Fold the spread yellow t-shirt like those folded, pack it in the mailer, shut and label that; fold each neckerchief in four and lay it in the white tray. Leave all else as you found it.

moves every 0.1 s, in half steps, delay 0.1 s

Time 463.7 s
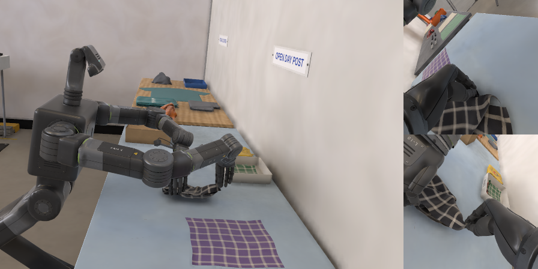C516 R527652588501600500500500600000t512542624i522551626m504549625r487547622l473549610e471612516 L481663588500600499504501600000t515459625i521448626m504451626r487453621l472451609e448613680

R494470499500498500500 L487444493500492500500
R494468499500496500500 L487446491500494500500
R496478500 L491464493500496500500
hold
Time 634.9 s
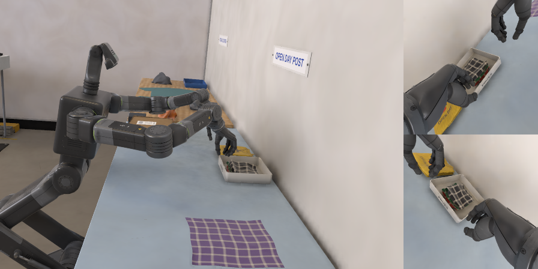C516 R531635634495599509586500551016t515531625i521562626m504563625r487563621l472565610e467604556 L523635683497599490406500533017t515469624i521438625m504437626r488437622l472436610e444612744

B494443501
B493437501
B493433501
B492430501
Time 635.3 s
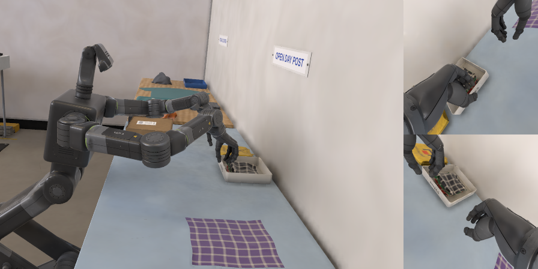C516 R531635610495599509586500551016t515531625i521562626m504563625r487563621l472565610e467604533 L523635659497599490406500533017t515469624i521438625m504437626r488437622l472436610e443612721

B492428501
B492427501
R498498500 B492427501
B493429502
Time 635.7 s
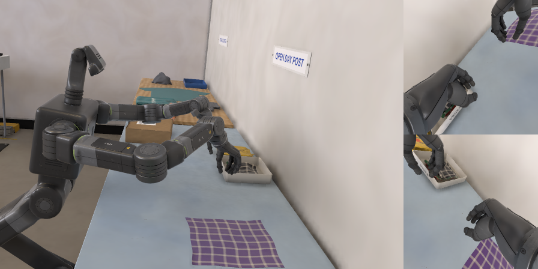C516 R530635580495599509586500551016t515531625i521562626m504563625r487563621l472565610e467604504 L523635629497599490406500533017t515469624i521438625m504437626r488437622l472436610e443612692

B493432501
B493435501
B493441501
B494446501
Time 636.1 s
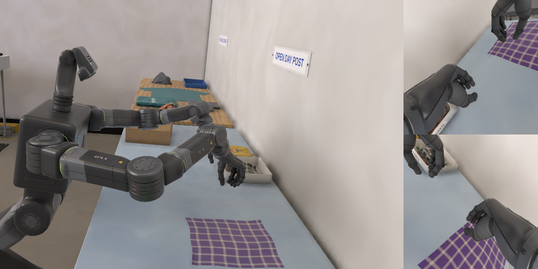C516 R531635552495599509586500552016t515531625i521562626m504563625r487563621l472565610e467604476 L523635602497600491405500532017t515469624i521438625m504437626r488437622l472436610e442612663

B495454501
B496461500
B497469500
B497477500
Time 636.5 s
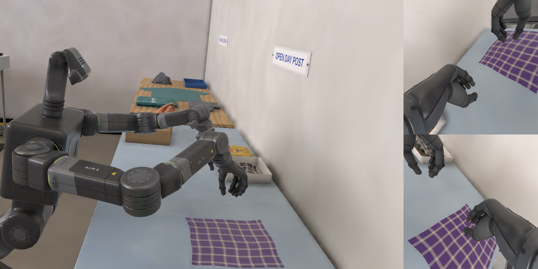C516 R531635534495599510586499552016t515531625i521562626m504563625r487563621l472565610e467604456 L523634583497600491405500532017t515469624i521438625m504437626r488437622l472436610e442612644

B498486501
hold
hold
hold
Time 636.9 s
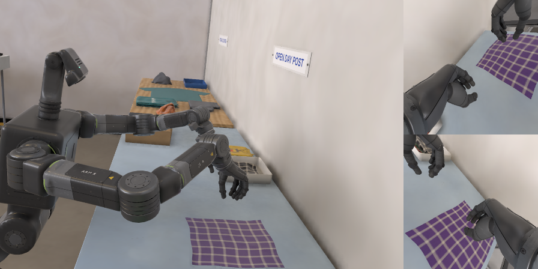C516 R530635529495599510586499552016t515531625i521562626m504563625r487563621l472565610e467604449 L522634579497600491405500532017t515469624i521438625m504437626r488437622l472436610e442612637

hold
hold
R501498492500496500500i500501500r500501500l500501500 L493498487500506500500t500502500i500498500m500498499r500498500l500498500
R503498488498492498500t500494500i500506500m500506501r500506500l500507500 L488500481502514498500t500507500i500492500m500493499r500492500l500492500
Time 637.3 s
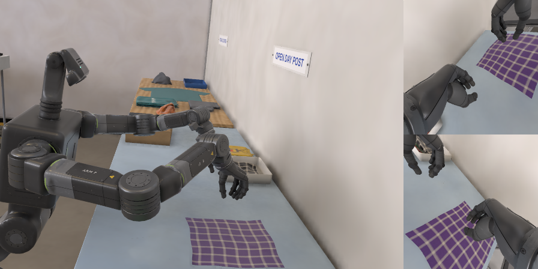C516 R531635530495599509585500552016t515531625i521562626m504563625r487563621l472565610e467604449 L522635579497599490405500532017t515469624i521438625m504437626r488437622l472436610e442612637

R508498485498488498500t500489500i500512500m500512501r500511500l501510500 L483504470502522498500t500513501i500487501m500488500r500489500l500487500
R508498483496484496500t500487500i500513500m500513500r500511500l500512500 L480504462502528498500t500512500i500488500m500489500r500489500l500488500
R510498479496482496500r500508500 L478506454502530498500i500493500r500493500
R510498479496482496500 L479508452502530498500
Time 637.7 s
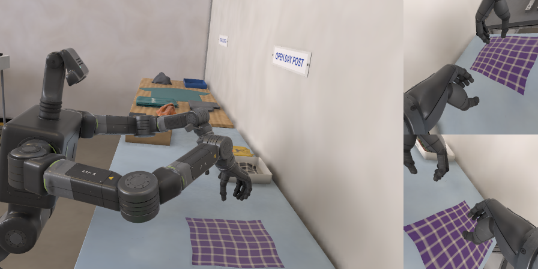C516 R532635527496600507580499560040t515519625i521575626m504575626r487574622l473577610e467604449 L519636573497600492412501547042t515482624i521424625m504425625r488425622l472422610e443613636

R510498479496482498500 L479512450502530498500
R508500481496482498500 L479514448502532498500
R508500483496482498500 L481514448502532498500
R508500483496482496500 L481514448502530498500
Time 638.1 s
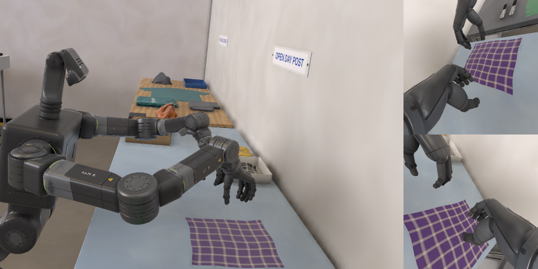C516 R535635522497600504572499569045t515517625i521577626m504577625r487577621l472579610e467605448 L516638563497600495424501565045t515483624i521423625m504424625r488423622l472421610e445615632

R508500483496482496500 L481516446502530498500
R506500482496482496500 L481518444502530498500
R506500482496482498500 L482518442502530498500
R506502484496480498500 L482518440502530498500
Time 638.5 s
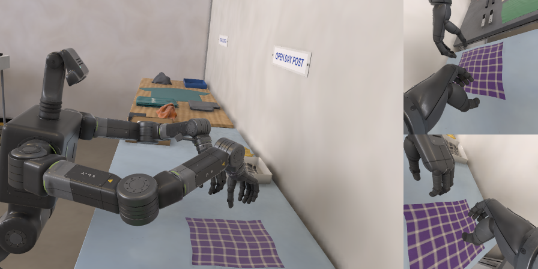C516 R537636519500600501563499578045t515517625i521577626m504577625r487577621l472579610e467606448 L513642552497600497439500579045t515483624i521423625m504424625r488423622l472421610e448617626

R506502484496478496500 L480520436502530498500e518504460
R506502482497478494500 L480522432500530496500
R506502480497478494500 L481522428500530496500
R506502482497478494500 L483526426500532498500
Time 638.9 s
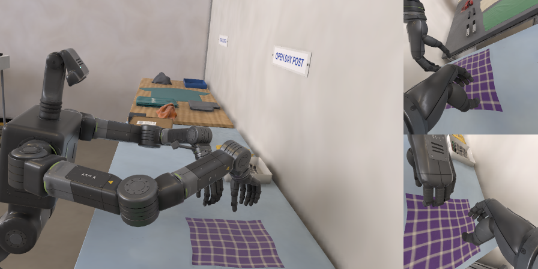C516 R539637515503600499550499586045t515517625i521577626m504577625r487577621l472579610e467607449 L510647538498600499457500590045t515483624i521423625m504424625r488423622l472421610e452619618

R506504484497478494500 L485532426500532498500
R503504488497478494500 L485536430500530498500
R501506492496478496500 L486540438500528496500
R498506498498478496500 L489544447500526498500
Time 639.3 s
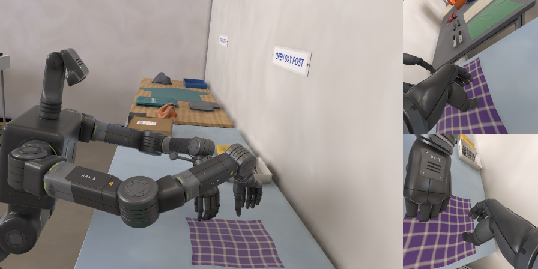C516 R540638512507600498536500593045t515517625i521577626m504577625r487577621l472579610e467607449 L507654524499600500477500597045t515483624i521423625m504424625r488423622l472421610e455622606

R498508502498478496500 L492556459500520498500
R498508502498480496500 L495564471500514500500
R498504502498484498500 L495558485
R498502502 L498542498
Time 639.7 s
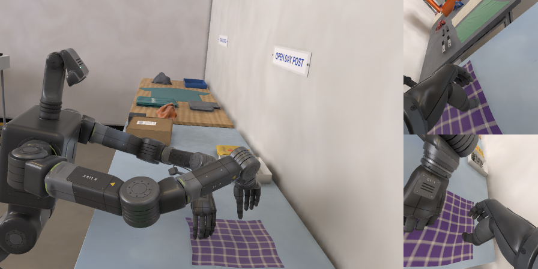C516 R540640512510599498522500597045t515517625i521577626m504577625r487577621l472579610e468609451 L506666516499600501490499600045t515483624i521423625m504424625r488423622l472421610e456627597

R496498502500496500500 L498520502
R496498502
hold
Lm501499501
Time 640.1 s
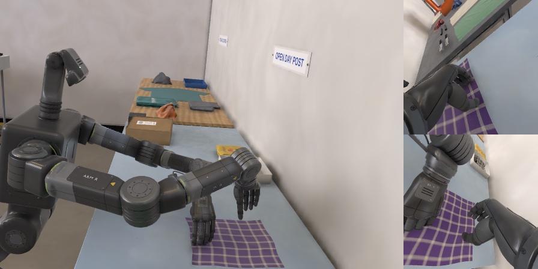C516 R540640512510599498520500598045t515517625i521577626m504577625r487577621l472579610e468609452 L506669516500600500490500600045t515483624i521423625m504424625r488423622l472421610e455630596

hold
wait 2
R498496504e502492502 Li500500501m500498501
hold
R498496504
